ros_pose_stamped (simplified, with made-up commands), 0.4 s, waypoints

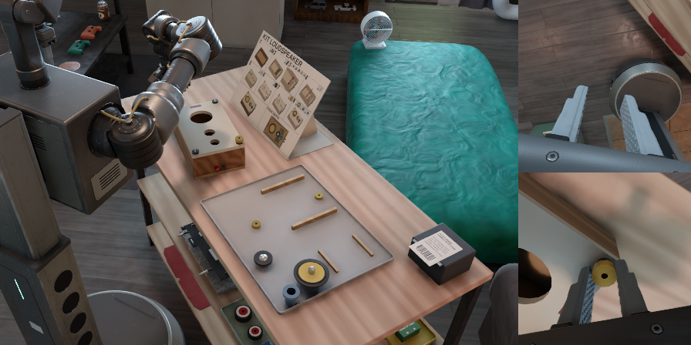R 558 11 919, 0 0 -100, -16 99 0, 24. L 401 400 1052, 0 0 -100, -3 -100 0, 36. Base. Camera -653 -958 1892, 68 36 -64, 48 -88 1
right_pose: {position: {x: 0.5576, y: 0.0113, z: 0.9194}, orientation: {x: 0.079, y: -0.997, z: 0.000, w: 0.000}}
right_gripper: {position: 0.0236}
left_pose: {position: {x: 0.4013, y: 0.3997, z: 1.0522}, orientation: {x: -1.000, y: 0.015, z: 0.001, w: 0.000}}
left_gripper: {position: 0.0364}
base: {forward: 0.0000, left: 0.0000, turn_left: 0.000}

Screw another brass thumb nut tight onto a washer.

right_pose: {position: {x: 0.5573, y: 0.0107, z: 0.9177}, orientation: {x: 0.102, y: -0.995, z: 0.001, w: 0.001}}
right_gripper: {position: 0.0386}
left_pose: {position: {x: 0.4014, y: 0.3995, z: 1.0523}, orientation: {x: -1.000, y: 0.017, z: 0.001, w: 0.001}}
base: {forward: 0.0000, left: 0.0000, turn_left: 0.001}
